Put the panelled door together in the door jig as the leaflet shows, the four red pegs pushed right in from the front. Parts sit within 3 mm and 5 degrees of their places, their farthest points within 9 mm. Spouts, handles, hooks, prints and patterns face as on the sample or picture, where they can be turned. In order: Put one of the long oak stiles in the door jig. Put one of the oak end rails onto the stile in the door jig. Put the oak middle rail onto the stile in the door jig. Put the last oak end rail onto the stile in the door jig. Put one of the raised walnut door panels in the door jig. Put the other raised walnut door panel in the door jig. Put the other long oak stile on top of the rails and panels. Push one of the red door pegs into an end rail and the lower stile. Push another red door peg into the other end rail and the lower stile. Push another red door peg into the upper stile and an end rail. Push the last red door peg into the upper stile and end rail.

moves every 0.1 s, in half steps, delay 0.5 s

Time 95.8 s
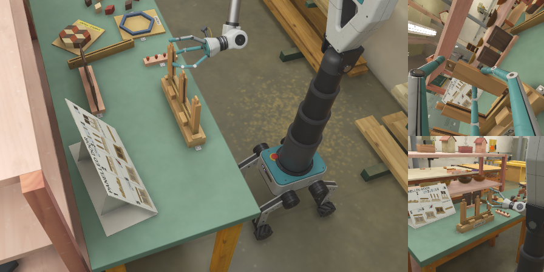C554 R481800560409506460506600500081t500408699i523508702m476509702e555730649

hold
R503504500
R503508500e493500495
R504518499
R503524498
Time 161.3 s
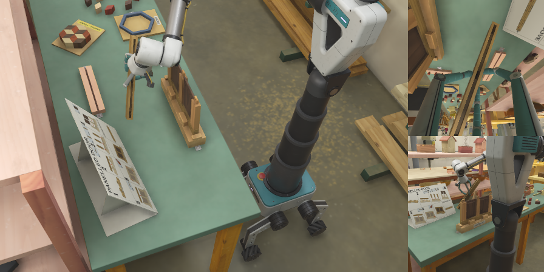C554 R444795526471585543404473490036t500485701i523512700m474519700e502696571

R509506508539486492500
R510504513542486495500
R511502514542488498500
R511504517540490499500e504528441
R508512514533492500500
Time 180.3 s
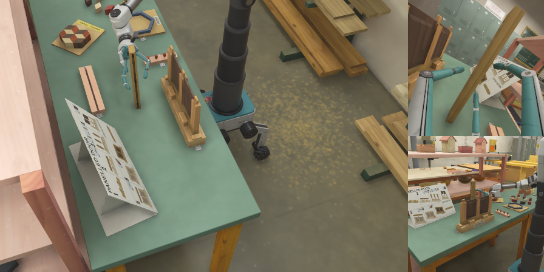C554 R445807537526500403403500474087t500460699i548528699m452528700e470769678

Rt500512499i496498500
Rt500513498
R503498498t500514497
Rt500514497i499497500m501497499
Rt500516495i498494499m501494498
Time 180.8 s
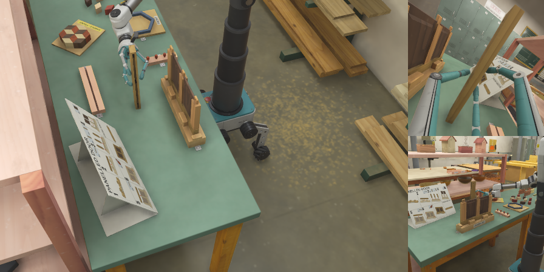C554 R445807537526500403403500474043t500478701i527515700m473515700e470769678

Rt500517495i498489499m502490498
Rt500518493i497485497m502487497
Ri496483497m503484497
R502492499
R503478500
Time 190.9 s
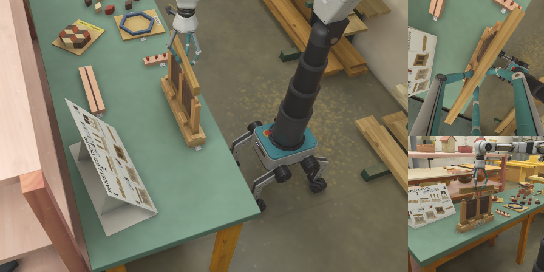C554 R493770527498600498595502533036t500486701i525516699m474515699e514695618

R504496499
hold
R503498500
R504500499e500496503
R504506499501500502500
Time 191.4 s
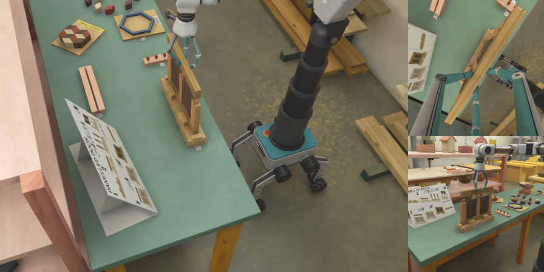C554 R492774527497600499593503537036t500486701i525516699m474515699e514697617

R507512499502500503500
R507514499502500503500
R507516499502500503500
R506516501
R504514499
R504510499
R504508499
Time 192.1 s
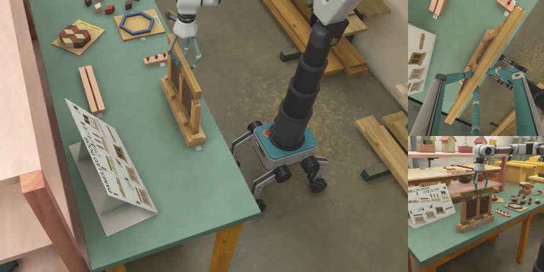C554 R493775527497600499593503537036t500486701i525516699m474515699e514697617

hold
hold
hold
Rt500491500i515509502m485509502
Ri516509502m484509502
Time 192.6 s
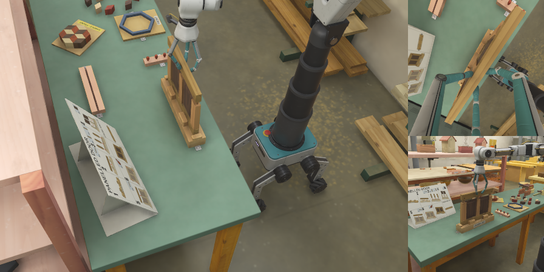C554 R493779527495600500593504537036t500486701i525516699m474515699e514698617

Rt500491500i517509502m484510502
Rt500490500i517510500m484510500
Rt500490499i517509499m483510499
Rt500489500i515508499m484509499
R502498499t500489499i509505498
Rt500488500
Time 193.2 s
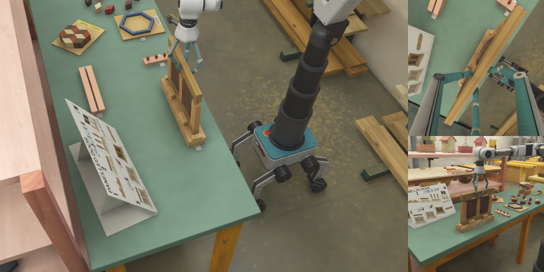C554 R493780528495600501593504537055t500481701i536521701m464521700e514699617

Rt500489499i502501499
hold
hold
Rt500499500
hold
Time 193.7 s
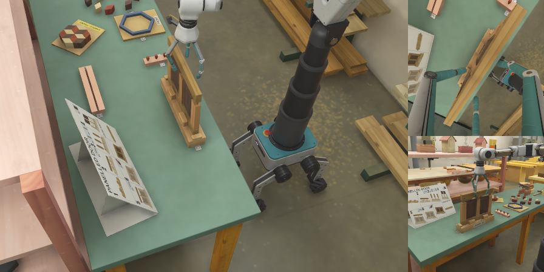C554 R493780528496600500593504537101t500464701i558534700m441534700e514699617

hold
R503490498
R503482498
R504468499
R504458499
R502454499
R496456495
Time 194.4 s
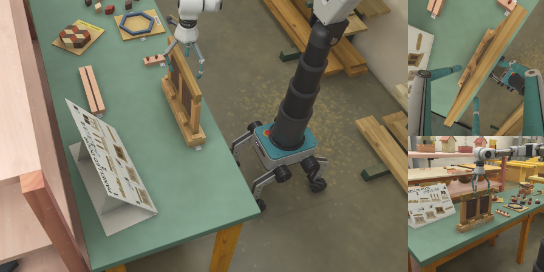C554 R493780528496600500593504537110t500453700i560535699m440535700e514699617

R487468493500500497500
R481482489
R474492487499500496500
R475496484499498496500
R476500486499498496500e498498478
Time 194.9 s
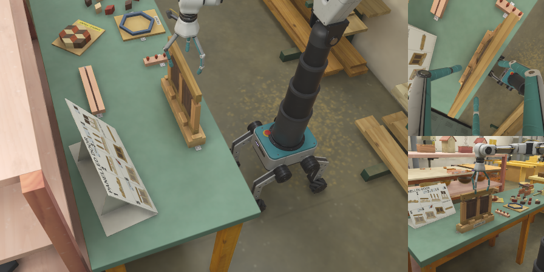C554 R493773527495600500593504537110t500453700i560535699m440535700e514696617

R479504489499500496500
R485510491
R493516495
R498522497
R500522497
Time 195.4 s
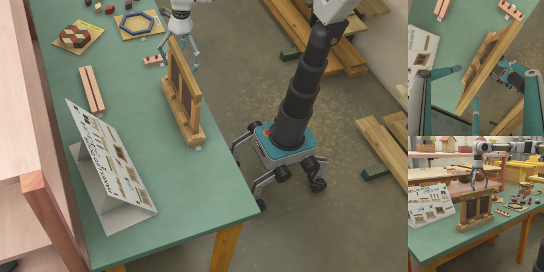C554 R488770525499600500593501537110t500453700i560534699m440535700e514695614

R502524499
R502532499i500499502
R503540500i500498503m499499500
R500546500i499497503
R502546499i499496502m498496501
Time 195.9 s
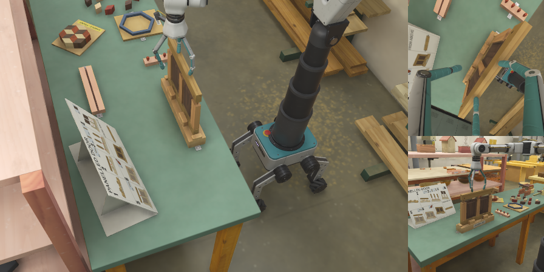C554 R485773524500600500593500537110t500453700i560535699m440535700e514696611

R501548502i499495502m498496502
R502544503i499496501
R503538500i500497500
R503530500i501499499m499500502
Ri502500499m500501502
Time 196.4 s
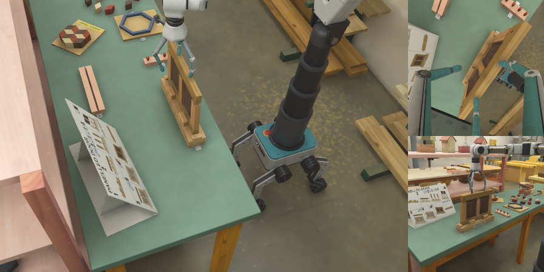C554 R485776523501600501593499537111t500453700i560535700m440535699e515697609

Ri502502500m499503502
Ri502502501m499503501
hold
hold
R504518502t500506500i492494502m502497500
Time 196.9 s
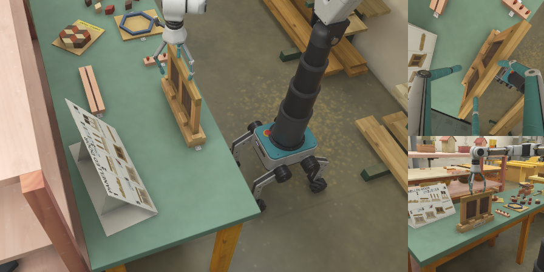C554 R485779524502600500593498537110t500453700i560534699m440533700e515700609

R504508502t500511500i487491502m507494500
R504488502t500512500m509494500
R502468503t500512500i487493501m511495500
R500456516498496504500t500512500i489494500m511495500e497472528
R496454537500492503500t500513500i490495500m510494500
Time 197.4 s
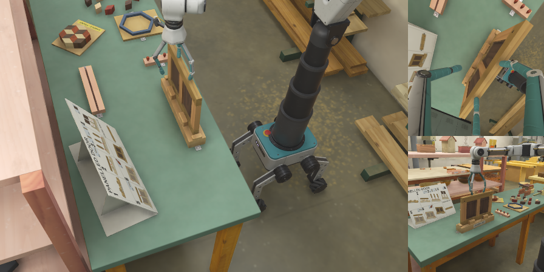C554 R485779523502600499593498537111t500453700i560536698m440536700e515700609

R489474570500484503500t500506500i489494500m511494500
R483498598500480500500t500504500i489494500m510494500
R476516615500476500500i490494500m510494500
R477528620500474500500i490494500m510494500
R482542616500474500500i490494500m510494500e510514597
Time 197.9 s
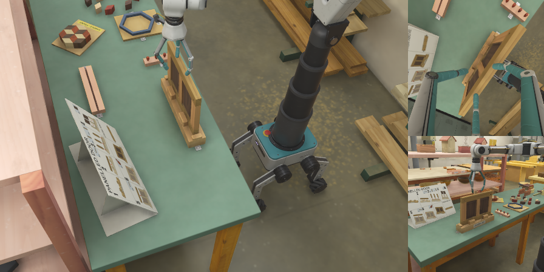C554 R484774525500600500593500538077t500473700i545526699m452528699e514698611

R485554611500476500500i489494500m510494500
R490566604500476500500i490495500m510494500
R493586605503476500500i498498501m501502501
R492614610504478499500t500504499i502501501m507505501
R493638620509480498500t500511497i500500501m518506501
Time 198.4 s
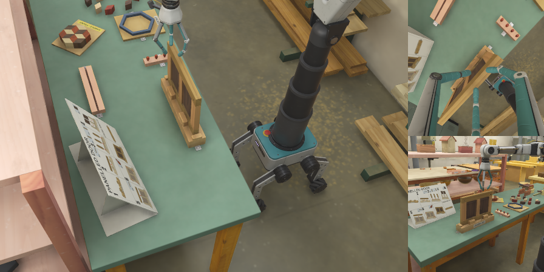C554 R480776547500600500585500552048t500479700i529517700m468518700e514697630

R494658632512482499500t500517494i498499502m530506502
R488504494502502499500t500515494m527506506e498496494 B500500500
Rt500511496i512512512m524514513
Rt500499500i521515513m503517514
R501508476510504500500t500488503i526513511m489513510
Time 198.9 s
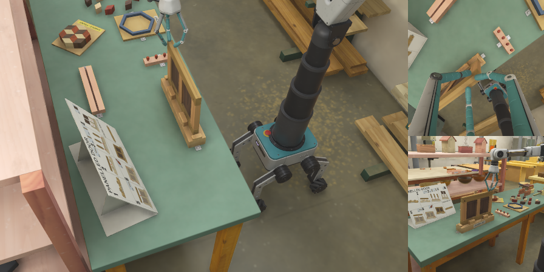C554 R478781565499600494574505567025t500482699i499499688m463495689e518700649

Rt500488503i528515511m487516511
Ri512507504m486518512
Ri502501501m485520512
Rm484523511
Rm483525511
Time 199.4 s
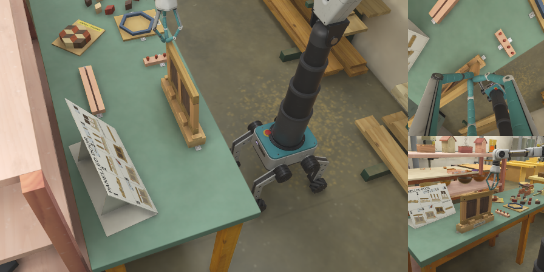C554 R475781566500600491573506568011t500485697i504503693m486491690e519700653

Rm483527510
Rm483529509
Rm484529508
Rm484527507
Rm485525506
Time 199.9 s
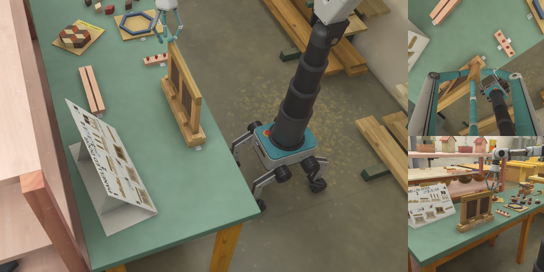C554 R475780566499600492574506567030t500476699i521512700m484500695e519699652

Rm484524506
R505528503
R505524503
R501516502506504501500m484523506
R500506500506510501500
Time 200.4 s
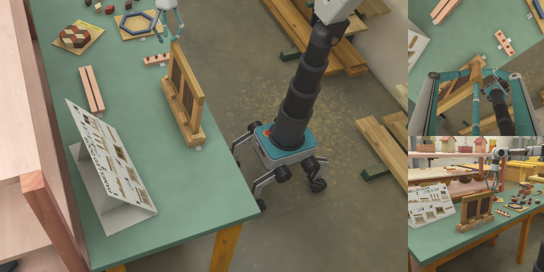C554 R475779565500600492574506567033t500476699i521512700m482511698e519699651

R503494495508520501500m487518505
R511482491511530501500m488514504
R514472486511536501500m494509502
R515464483511536501500m501496500
R512468486508530501500m510483497
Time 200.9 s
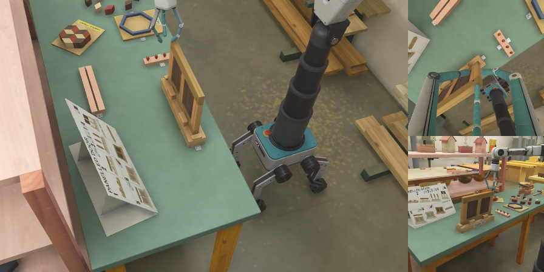C554 R474778565500600492575505566038t500476699i521512700m478517700e519699651

R509478493506520501500m511481496
R506486495m508486496
Rm504494498
hold
hold
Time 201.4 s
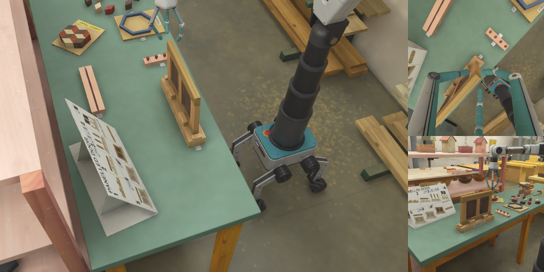C554 R475774564500600499587501549048t500476699i521512700m469530704e517696647

R501500504500502500500
R497512528500512500500
R490528556500522500500
R495550578500530500500
R501570586503536500500e523526561
R511586583503538500500e524530560
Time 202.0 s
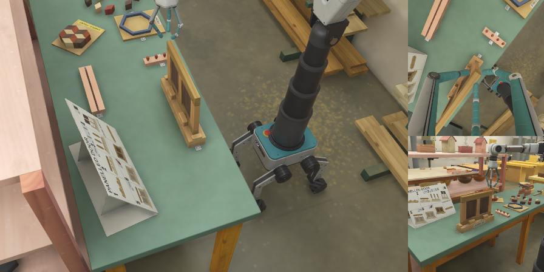C554 R476772564499600501590500543035t500476699i521512700m479512700e517695645

R518594578501538502500
R522598577501534502500
R521596578501532502500
R517594580501530502500
R516594582501528502500
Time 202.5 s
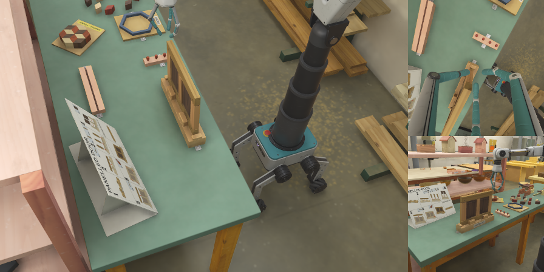C554 R475781577500600502597500525035t500476699i521512700m479512700e520699654

R514592586501526502500
R513592584500522500500e531524542
R511586573500518500500
R510578555500514500500
R507566535501510502500
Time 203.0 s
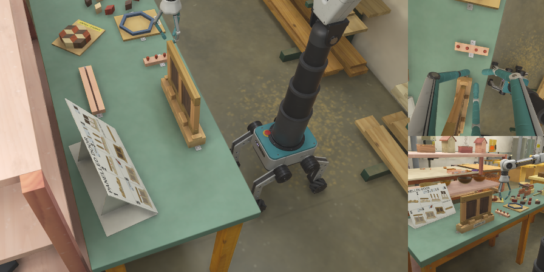C554 R478803594500600503600500500035t500476699i521512700m479512700e526706666

R505550516
R504528505
hold
hold
R503498498
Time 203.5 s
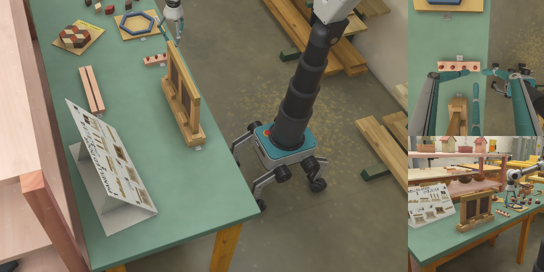C554 R480822610500600503599500485035t500476699i521512700m479512700e532712674

hold
hold
R499508496497500500500i499499500m501499500
R496518495t500506499i492495498m508495498
R495528494494498499500t500502500i498499500m502499500
R495532494t500503499i495498499m505497499
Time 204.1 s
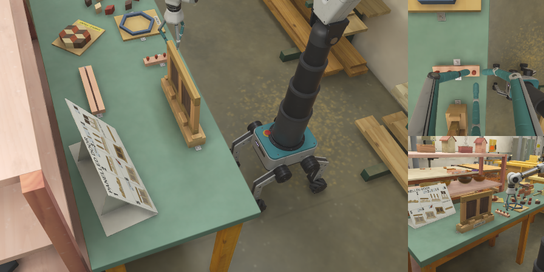C554 R480827612500600503599501484035t500476699i521512700m479512700e532715674

R498534494t500500501i502501501m498501501
R502532496498500501500
R502522499
R502514499
hold
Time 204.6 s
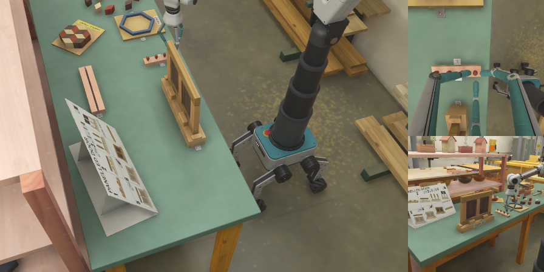C554 R479831611500600501599500484026t500479699i516509699m484509699e532716673

hold
hold
hold
Rt500509500i490494499m510494499
hold
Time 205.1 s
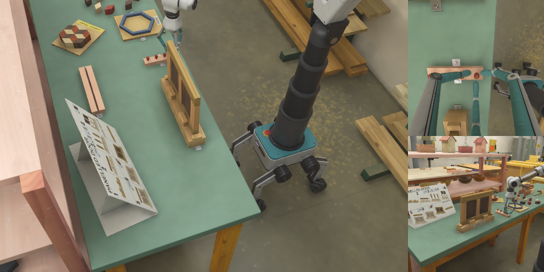C554 R479837610500600500599500485028t500479700i517510700m482510700e532719671

Rt500509500i490494499m510494499
Rt500507499i490495498m510495498
Rt500510499i488494497m512494497
Rt500511498i487494496m513494496
Rt500512498i485493495m515493495
Rt500515496i484492494m516492494
Rt500517494
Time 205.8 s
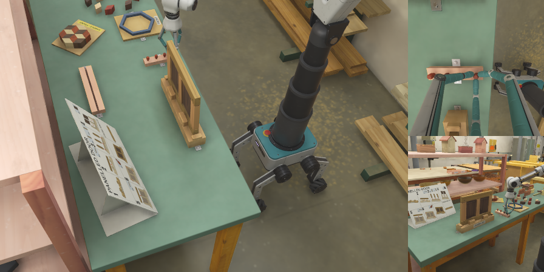C554 R479837610500600500599500485010t500488700i510505700m490505700e532719671

R504500499m515490494
hold
hold
R504492499
R504482499
R502468499
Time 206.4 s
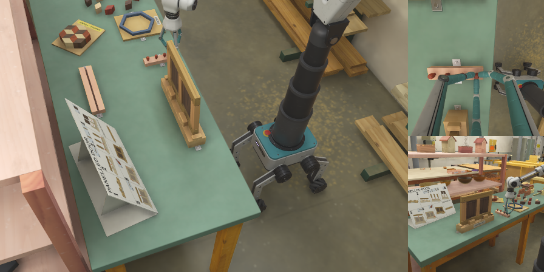C554 R479837610500600500599500485008t500491701i510507700m491507700e532719671

R502458499
R504460499
R503468498
R502480499
hold
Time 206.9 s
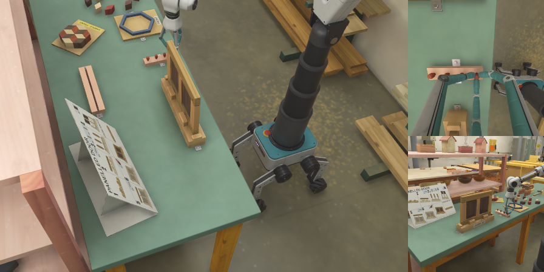C554 R479836610500600500599500485008t500492701i510508701m491507701e532719672

hold
hold
hold
hold
R509494485498498504500e498492501
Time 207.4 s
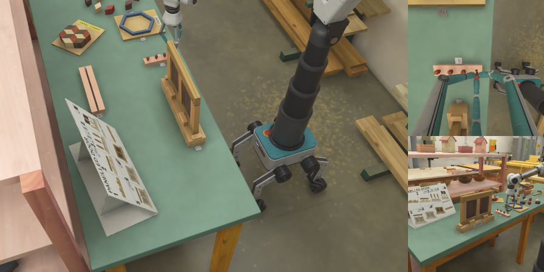C554 R479829610500600500599500485008t500492701i510508701m491507701e532716674

R517490469496494511500e503496508
R525484445493490523500e510498515
R533480423489486531500e516512518
R542474408487484538500e517518515
R548472399487482541500e513524507
R552470395488484543500
R556470393488484543500
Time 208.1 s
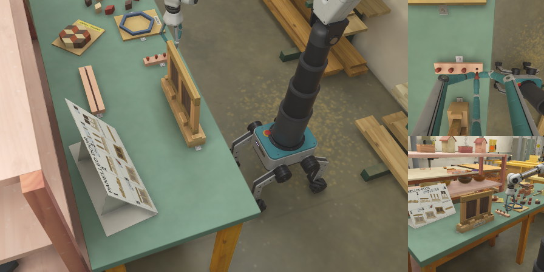C554 R479829608498600499599502486008t500492701i510508701m491507701e532715674

R557468391489486544500
R560466392490486546500
R563466389492488545500
R565466388493490546500
R565470388493490546500
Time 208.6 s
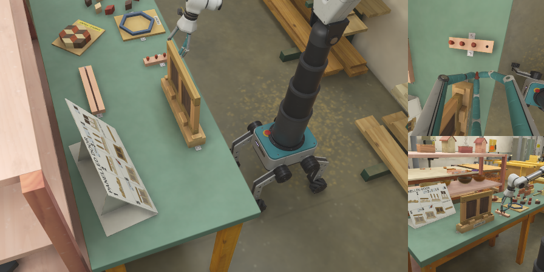C554 R486824589472595490596528496008t500492701i510508701m491507701e535719676

R564476391493490546500e497576408
R563484392493492546500e502576399
R561492393494492548500e509578391
R560504395494492548500e519578388
R556512397494492548500e528574387
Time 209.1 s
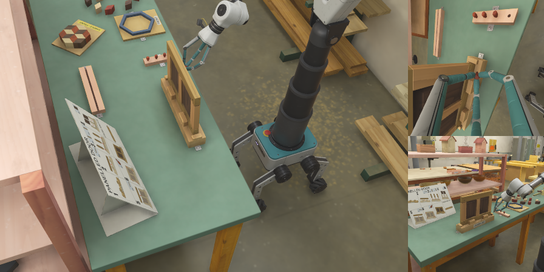C554 R496816565444581480582557502008t500492701i510508701m491507701e534733666

R553524400493492546500e536570388
R552532401493492546500e545566386
R550542402493492546500e554564384
R550548405493494546500e564560384
R545552406493494546500e578558385
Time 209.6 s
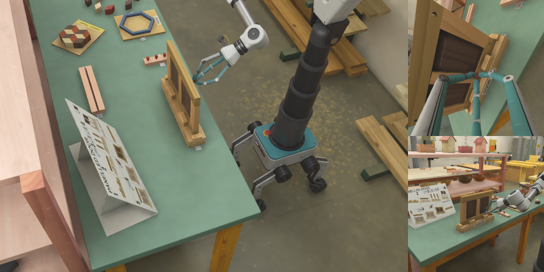C554 R508812542422556473557582504008t500492701i510508701m491507701e535750642

R541552407493494546500e596560396
R532550414494494541500e600552407
R519548427496494534500
R499538447499496521500
R484528467
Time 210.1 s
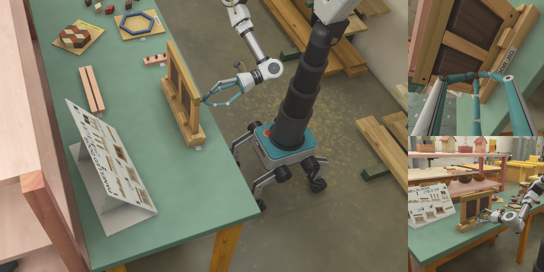C554 R517818520409525467526597502008t500492701i510508701m491507701e545765616

R482514484501500504500
hold
hold
hold
hold
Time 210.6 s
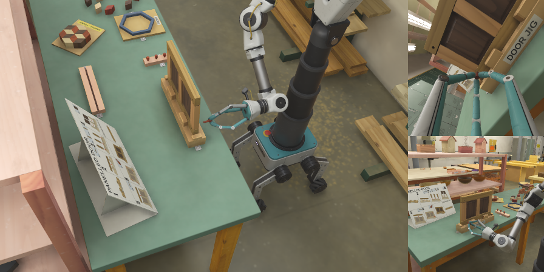C554 R523827502407497463497600498008t500492701i510508701m491507701e565775595

hold
hold
R500498500
hold
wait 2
R498500497
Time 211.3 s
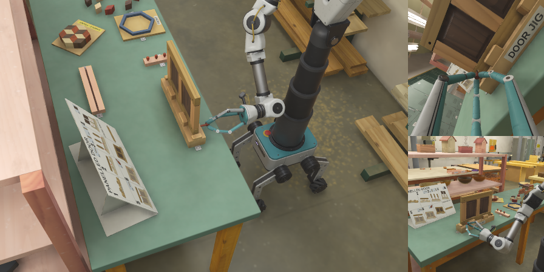C554 R521829500407495463495600498008t500492701i510508701m491507701e567775593

R493500495
R488498494
R484498492
R484498492
R487498493
R488498494
R491498495
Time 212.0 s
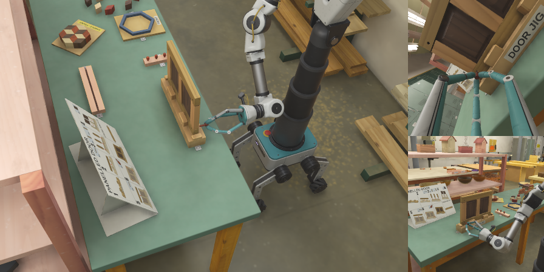C554 R519829500407495463495600498008t500492701i510508701m491507701e567775593

R492498496
R492498496
R492498496500500500500
hold
hold
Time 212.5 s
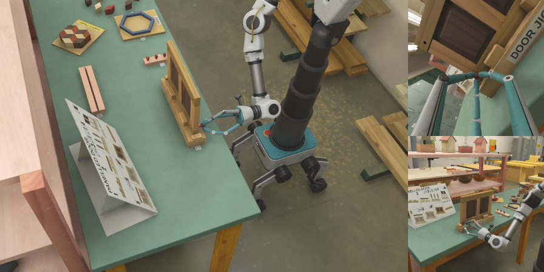C554 R516829499407495463495600498008t500492701i510508701m491507701e566775592

R493496498
R492496499500500497500
R488496497502500496500
R485496497502502493500
R482496496503502495500
R483496495502502496500
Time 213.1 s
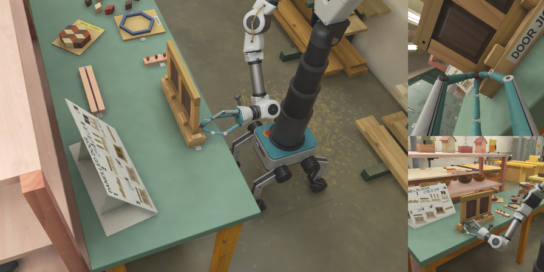C554 R516829498407495463496600498008t500492701i510508701m491507701e566775591

R485496497
hold
hold
hold
hold
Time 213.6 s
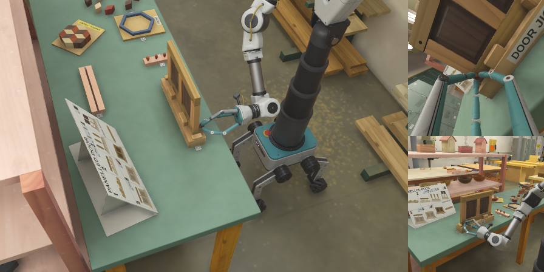C554 R515829498407499463499600499008t500493700i509508701m490506701e565774592

hold
R502500499t500499500i492493497m503503500
R509502498502500499500i501504501m498504501
R512502499t500496501i502507501m497505501
R512502499t500497500i503507501m497505501
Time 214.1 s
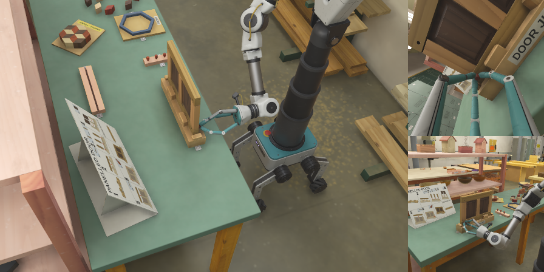C554 R513829498407500463500600499007t500494700i509510701m490500700e564774592

R518502504t500497500i501504500m498504500
R523500507t500497500i502502500m498503500
R525500509t500492500i505502499m495505499
R521498507i504500499m498504500
Ri501498499
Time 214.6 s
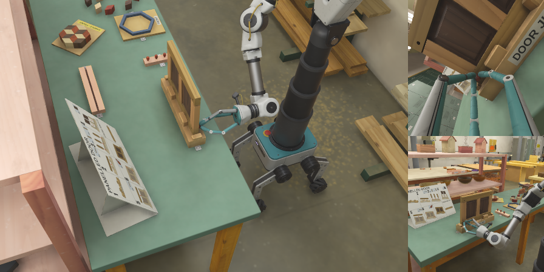C554 R514829498407500464500600500009t500493700i511509701m488501700e564774593

Ri499497500m502501500
Ri499498500
hold
hold
Rt500506500i495496500m506497500
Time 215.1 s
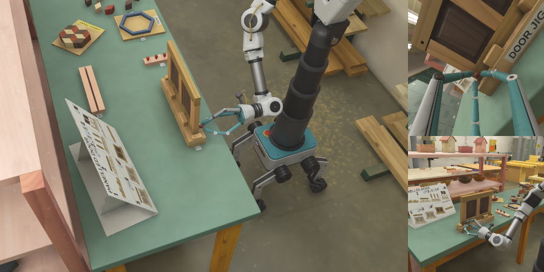C554 R518829499407500463500600500022t500484700i515511700m484507700e565775594

hold
Rt500506500i495496500m506497500
Rt500506500i494497500m506497500
Rt500506500i494497500m505497500
Rt500506500i494497500m505497500
Rt500504499i494497498m506497498
R502498499t500507497i492495496m509495496
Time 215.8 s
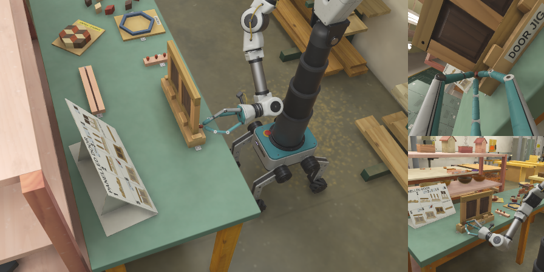C554 R518829499407500463500600500010t500489700i510506700m490505700e565775594

R498498497
R492498496t500506498m508495497
R486498496
R481498495
R477498493
R468498492
